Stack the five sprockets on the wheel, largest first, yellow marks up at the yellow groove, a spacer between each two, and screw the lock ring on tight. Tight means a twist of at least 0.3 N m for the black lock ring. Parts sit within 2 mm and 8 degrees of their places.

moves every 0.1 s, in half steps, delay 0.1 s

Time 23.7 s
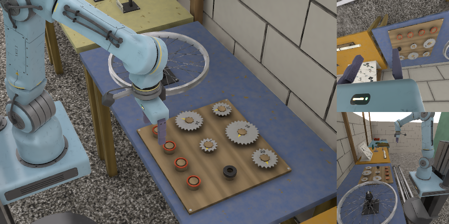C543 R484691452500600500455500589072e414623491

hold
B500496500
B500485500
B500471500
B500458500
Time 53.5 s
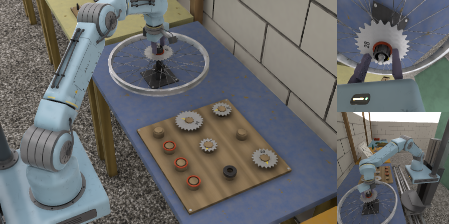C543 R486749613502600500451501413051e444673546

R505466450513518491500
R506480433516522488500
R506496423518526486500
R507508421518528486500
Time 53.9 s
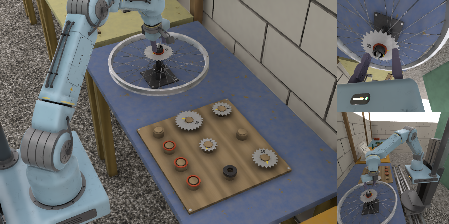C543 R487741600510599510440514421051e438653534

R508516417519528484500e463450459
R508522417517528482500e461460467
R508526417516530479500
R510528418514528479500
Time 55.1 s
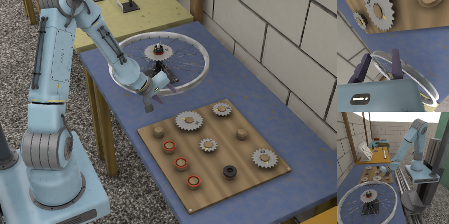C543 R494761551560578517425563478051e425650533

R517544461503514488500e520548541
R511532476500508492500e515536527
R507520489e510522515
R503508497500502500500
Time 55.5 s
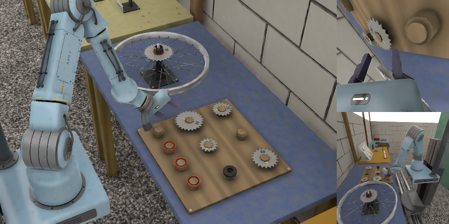C543 R497771542570571511430571488051e429660542

hold
R500500500
hold
R502500501500500500476
R506504502
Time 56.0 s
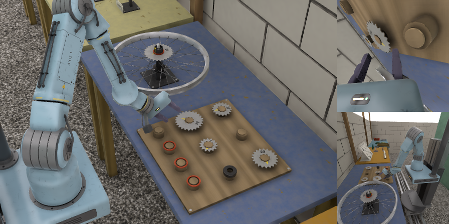C543 R498772542570571511430571489051e429661543

R512508501
R522516504500498500500
R531522506
R534522505
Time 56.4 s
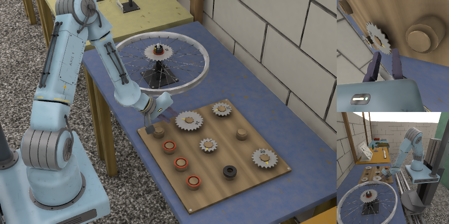C543 R500774542570571511430571489027e432663543

R528520505
R518514503
R510508501
R504502501
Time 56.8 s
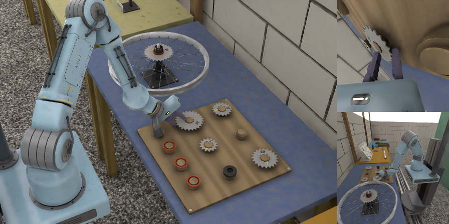C543 R507778543570571511430571488027e438667545

hold
hold
hold
R500500500500500500473
hold
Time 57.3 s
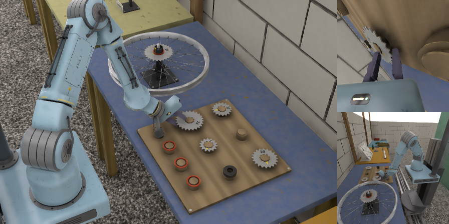C543 R507778543570571511430571488027e438668545

hold
hold
R500500500
hold
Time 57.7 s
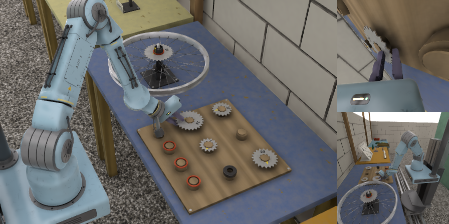C543 R507778543570570511431571489018e438667545

hold
R500508500499500504500
R502504501500500500500
R504498501502500492500
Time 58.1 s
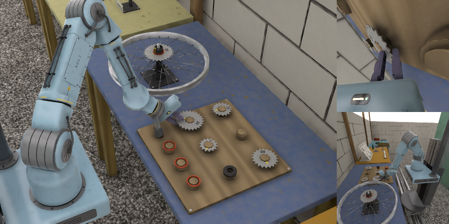C543 R507777543572569511432572489015e437668546

R506492502502500484500
R508486500502502476500
R508480500503500472500
R508472500505500472500
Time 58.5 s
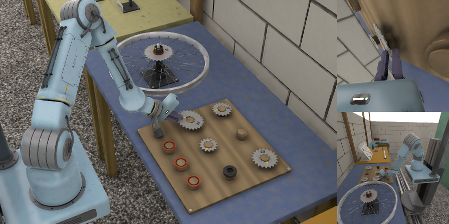C543 R508774543581558512443582491008e431672550

R505460504505498474500
R497446510503494480500
R494430521504486485500
R490420537503478488500
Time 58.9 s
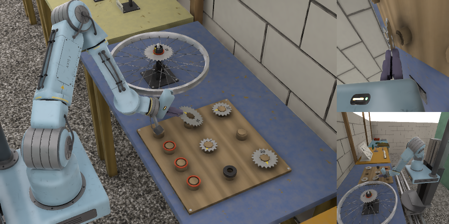C543 R509765545590540516460592493001e423675553

R483422554503472488500
R475426570504466486500e481446464
R472434581506464487500
R470442587508464488500
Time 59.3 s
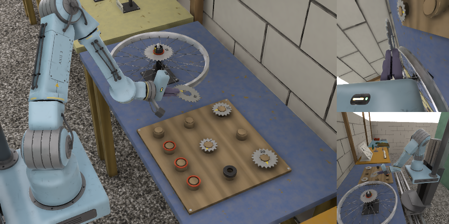C543 R505748556588532535471595488001e418663545

R467450592508464488500
R464458596509464488500
R462464595509464488500
R461468597511462491500
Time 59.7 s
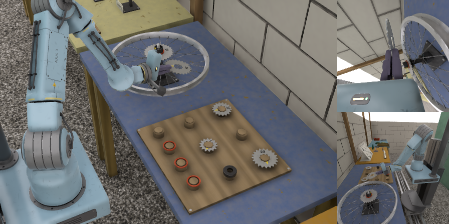C543 R497736578576520562484598487001e415657541

R463474600511464491500
R464484596511466491500
R463494591510468492500
R469506577507476496500
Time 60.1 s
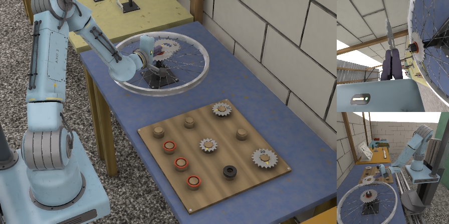C543 R490732597560511579493599491001e415659542

R478516558505484497500
R486522536504490499500
R493520517502496499500
R499514504
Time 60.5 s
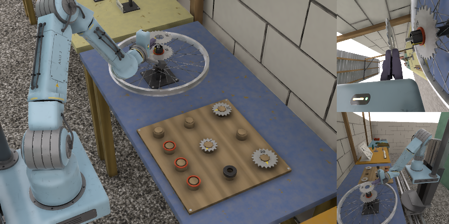C543 R485735611549506587497600495001e417666547

R500508500
hold
R500500500
hold
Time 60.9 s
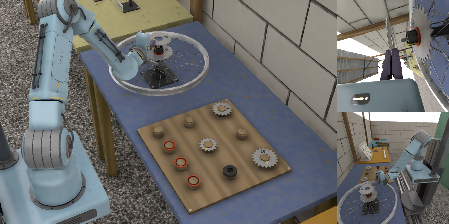C543 R485737611549506587497600494001e417666548

hold
R500504500
R498510499
R498518501501500498500
R498526501
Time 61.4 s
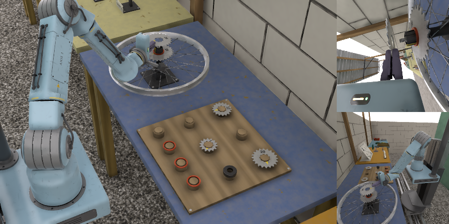C543 R484738611549506587497600494001e417667548

R498530499499500498500
R498528499
R500526500
R500524500
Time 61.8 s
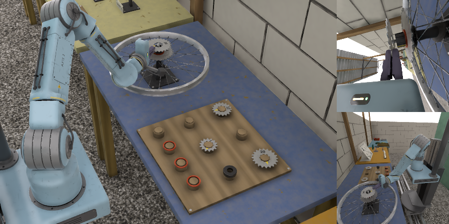C543 R484744611549506587499600494001e417672551

R500520500
R500518500
R500512500
R500506500
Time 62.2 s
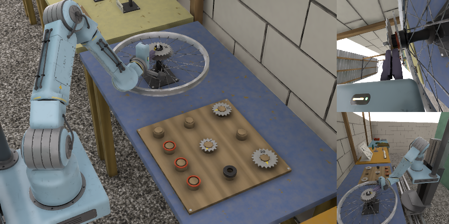C543 R484749611549506587499600494001e418676554

hold
R500502500
hold
hold
